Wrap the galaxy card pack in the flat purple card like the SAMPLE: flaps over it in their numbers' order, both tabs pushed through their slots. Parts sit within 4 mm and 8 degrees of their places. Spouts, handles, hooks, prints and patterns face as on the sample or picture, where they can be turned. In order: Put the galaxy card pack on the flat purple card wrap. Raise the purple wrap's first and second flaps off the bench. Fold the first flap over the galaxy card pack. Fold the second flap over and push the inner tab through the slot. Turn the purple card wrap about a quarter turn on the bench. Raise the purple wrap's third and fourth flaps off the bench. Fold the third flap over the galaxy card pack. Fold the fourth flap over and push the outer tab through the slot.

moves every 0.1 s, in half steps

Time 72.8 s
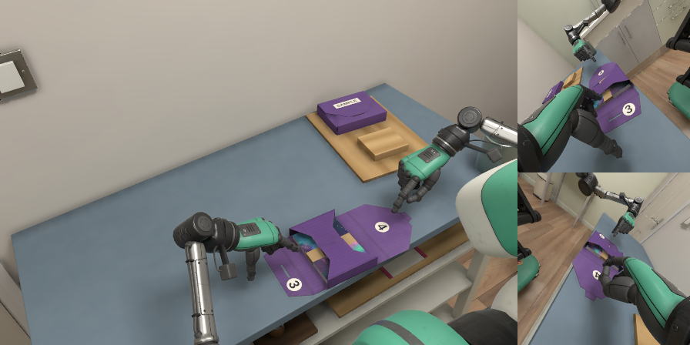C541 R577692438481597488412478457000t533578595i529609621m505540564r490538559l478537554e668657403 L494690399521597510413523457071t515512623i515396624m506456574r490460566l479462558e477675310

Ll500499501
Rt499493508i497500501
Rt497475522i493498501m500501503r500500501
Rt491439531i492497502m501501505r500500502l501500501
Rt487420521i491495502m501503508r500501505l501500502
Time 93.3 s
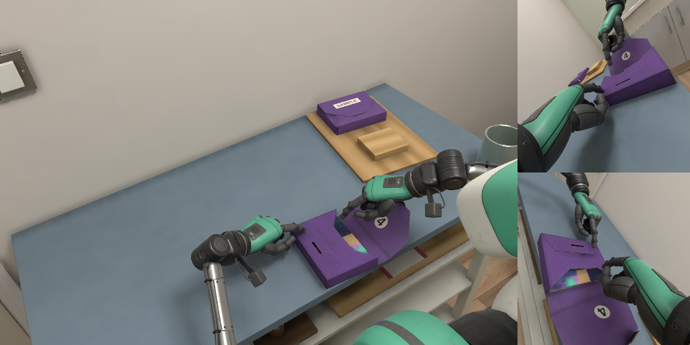C541 R551690425481598506407480532000t532578595i528607623m505541564r490538559l478537554e666659404 L497700415528592528435540435000t533422594i529387620m505460564r490463559l478463554e485684309

R571466549501480505500i500503499 Li499509503
R582490561500476507500
R587502566499474509500 L500506500i499509503
R587504566501474510500 Li499509503
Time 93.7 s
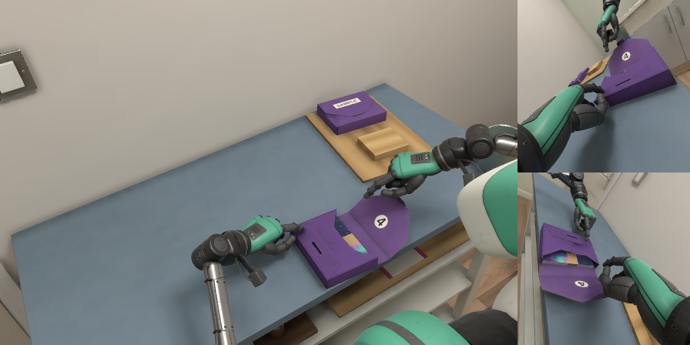C541 R567686437475597503405475516000t532578595i528610622m505541564r490538559l478537554e678650399 L498700415528592529435540435000t533422594i529389620m505460564r490463559l478463554e485684309

R581508563502476513500 Li499509503
R576512557502476513500
R559514542500480512500 Li499510503
R539512528499486509500
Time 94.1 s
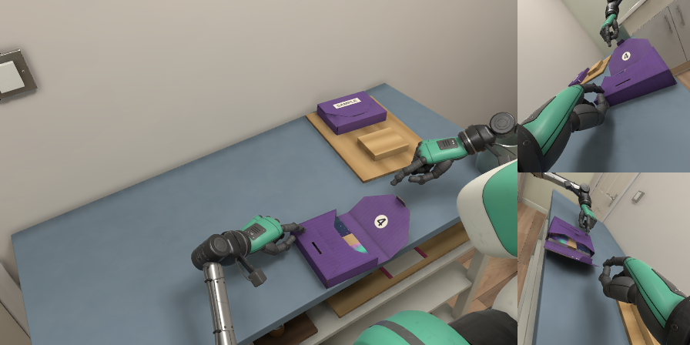C541 R583688448466594499406466500000t532578595i528610622m505541564r490538559l478537554e683649395 L498700415528592529435540435000t533422594i529389621m505460564r490463559l478463554e485684309

R518508513500492504500 Li499510504
Li499510504
hold
Li499511504
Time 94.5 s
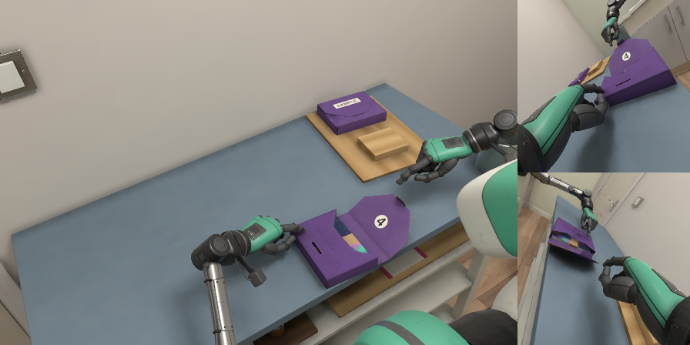C541 R585689450464593498407464497000t532578595i528610622m505541564r490538559l478537554e682650395 L497700415529591529435541435000t533422594i529389621m505460564r490463559l478463554e485684309

R498498499
R491492488503504495500
R479484473507506488500 Li499510503
R463476452510510480500 L498508499
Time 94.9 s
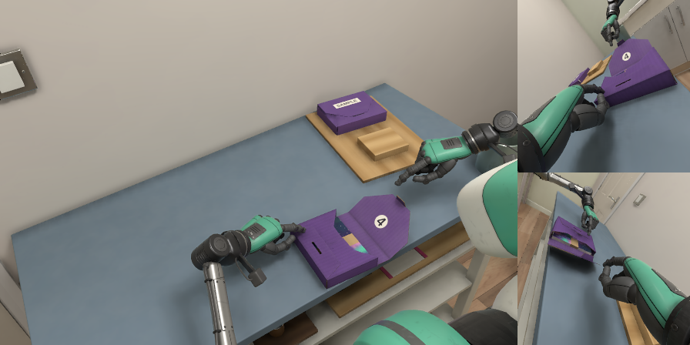C541 R583687447468595501405468498000t532578595i528610622m505541564r490538559l478537554e683648394 L498700415529591529435541435000t533422594i529389621m505460564r490463559l478463554e485684309

R455474436511512474500
R451490417514516473500 Li499511503
R450510407514516473500
R451522403513518475500 Li498511503
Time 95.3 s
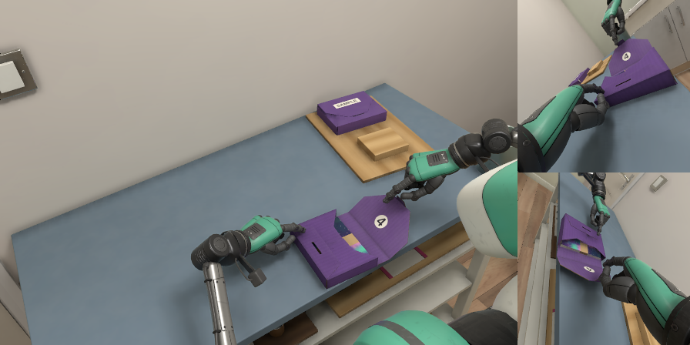C541 R574685431488599512401487506000t532578595i528610622m505541564r490538559l478537554e682646396 L498700415529591529435541435000t533422594i529390621m505460564r490463559l478463554e485684309

R456528406513518475500 Li498511503
R465542418511514481500
R475552434507510488500 Li499511503
R483550455504506493500
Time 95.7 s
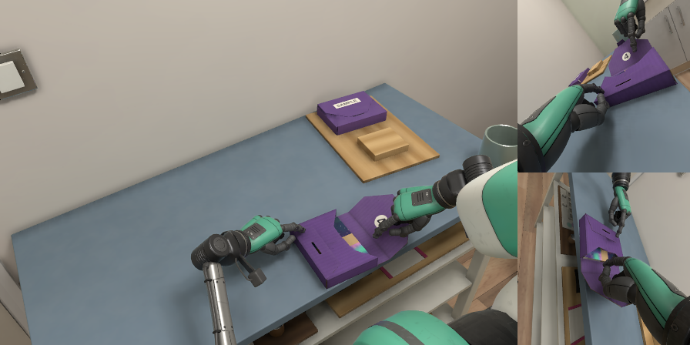C541 R567694413503598520401500516000t532578595i528610622m505541564r490538559l478537554e673655401 L497700415529591529435541436000t533422594i529390621m505460564r490463559l478463554e485684309

R488540474e482520503
R490528489501500498500 Li499511504
R491518499501500498500
R492510502
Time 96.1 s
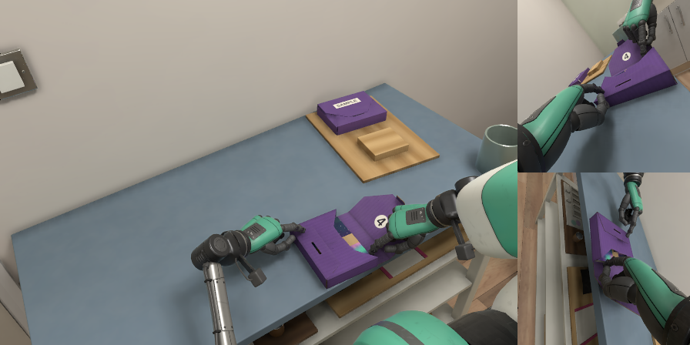C541 R565700410506598521401502517000t532578595i528610622m505541564r490538559l478537554e670658401 L497700415529591529435541435000t533422594i529390621m505460564r490463559l478463554e485684309

R491504504
R491500504
R491500504
hold
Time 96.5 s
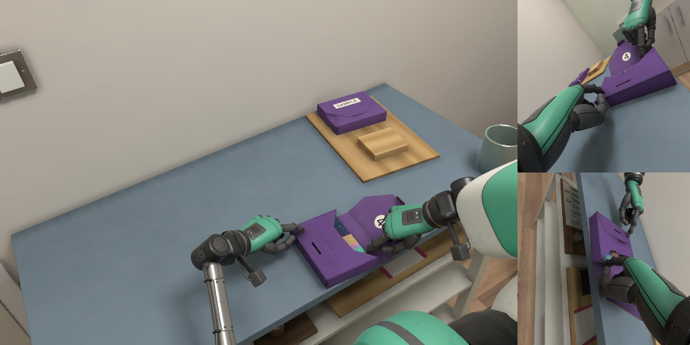C541 R563701411506598521401502517000t532578595i528610622m505541564r490538559l478537554e668660402 L497699415529591529435541435000t533422594i529390621m505460564r490463559l478463554e485684309

hold
Ri501500499
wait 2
Ri500501500
R499500502
hold
Li499511503
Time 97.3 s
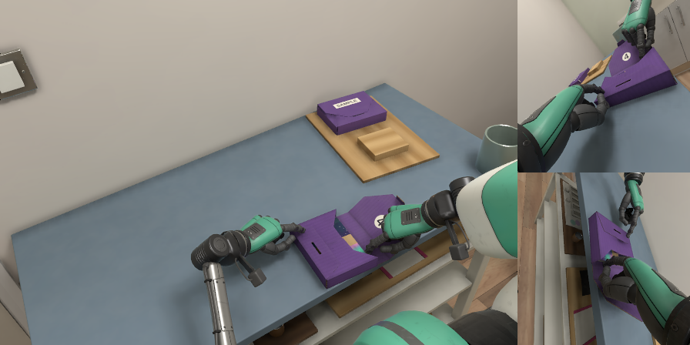C541 R563701411506598521401502517000t532578595i529610621m505541564r490538559l478537554e668660402 L497699415529591529435541436000t533422594i529390621m505460564r490463559l478463554e485684309

R499500502
hold
Li499511503
R504496500
R513488501500502500500
R518472509499502502500
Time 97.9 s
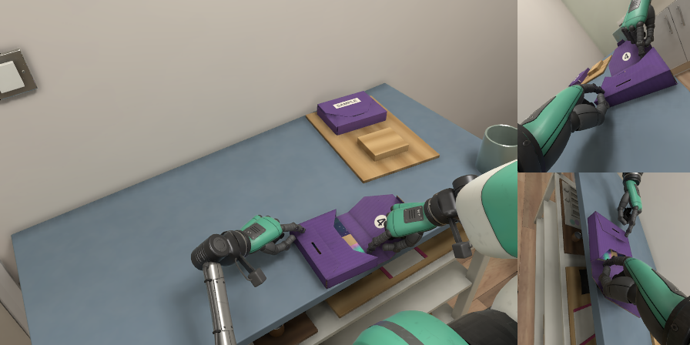C541 R565699411506598521402502518000t532578595i529610621m505541564r490538559l478537554e670659402 L497700415529591529435541435000t533422594i529390621m505460564r490463559l478463554e485684309

R518456520498498503500
R520448540494494506500
R524448561491492511500
R530454578490490517500
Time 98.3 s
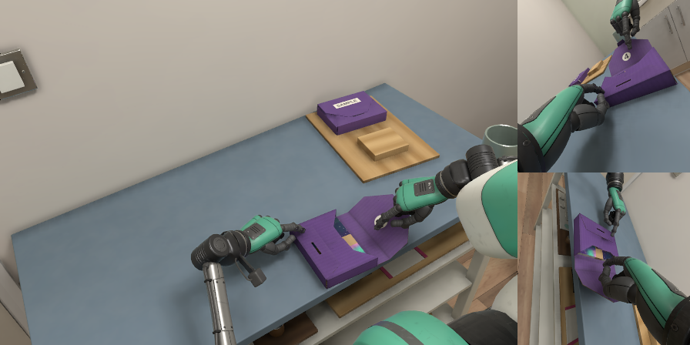C541 R569688421498599517401496513000t532578595i529610621m505541564r490538559l478537554e676651400 L497700415529591529435541435000t533422594i529390621m505460564r490463559l478463554e485684309

R537466587489486522500
R542478590488484523500
R543484591488484523500
R543496584487486525500
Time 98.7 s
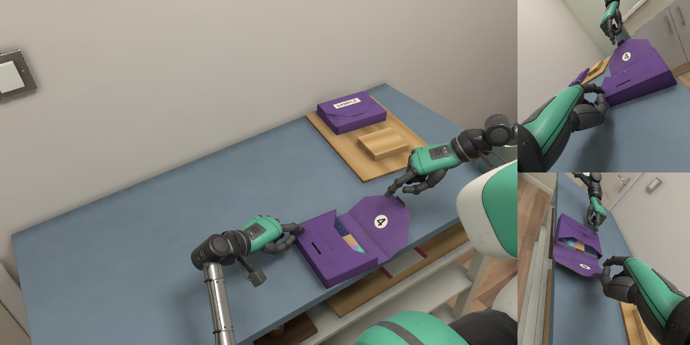C541 R578684439480598508402480503000t532578595i529610621m505541564r490538559l478537554e683645396 L498699415529591529435541435000t533422594i529390621m505460564r490463559l478463554e485684309

R541514571487486525500
R537526555488488523500
R529524538491490518500
R517514522496494511500 Li499510503
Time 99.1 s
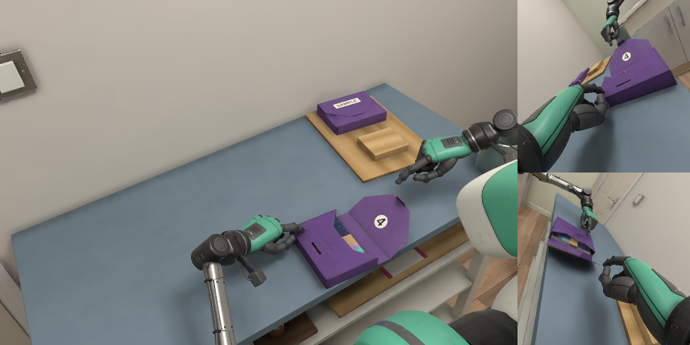C541 R585688449465594498406465498000t532578595i529610621m505541564r490538559l478537554e683649395 L498699415529591529435541435000t533422594i529391621m505460564r490463559l478463554e485684309

R506506510
hold
hold
hold
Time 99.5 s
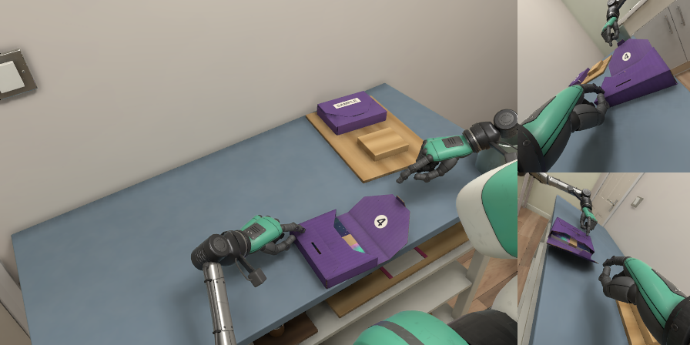C541 R585688450464593498407464498000t532578595i529610621m505541564r490538559l478537554e683649395 L497699415529591529435541435000t533422594i529390621m505460564r490463559l478463554e485684309

R495516497
R490532494
R475544487500498500500
R460544481e484518507
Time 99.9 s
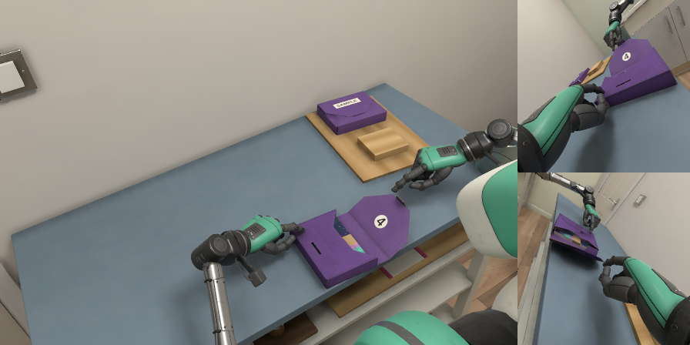C541 R582695448464593497407464497000t532578595i529610621m505541564r490538559l478537554e681652395 L498699415529591529435541435000t533422594i529390621m505460564r490463559l478463554e485684309

R453518477
R455486478
R455490478
R454512479
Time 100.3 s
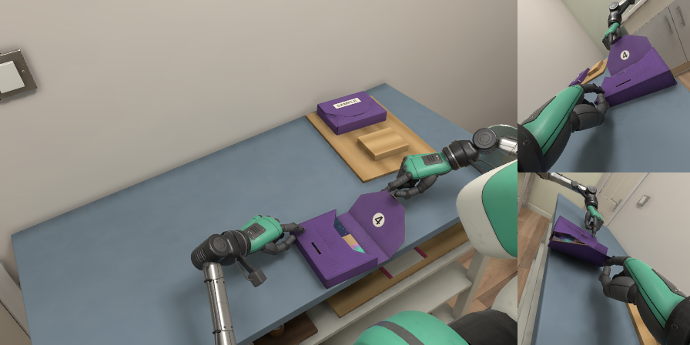C541 R572696443464593498407464497000t532578595i529610621m505541564r490538559l478537554e678654397 L497699415529591529435541435000t533422594i529390621m505460564r490463559l478463554e485684309

R454526479 Li499509504
R457530482
R467530485
R476526490 Li498510503
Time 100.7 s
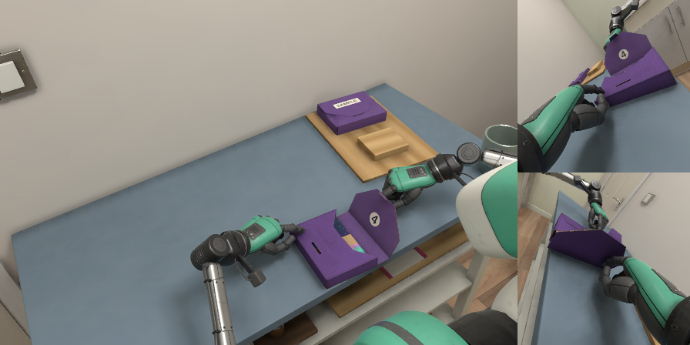C541 R564702440464593498407464497000t532578595i529610621m505541564r490538559l478537554e673658399 L497699415529591529435541436000t533422594i529390622m505460564r490463559l478463554e485684309

R485516494 Li498511503
R489502496
R487490495 Li499510503
R485486494 Li499509502
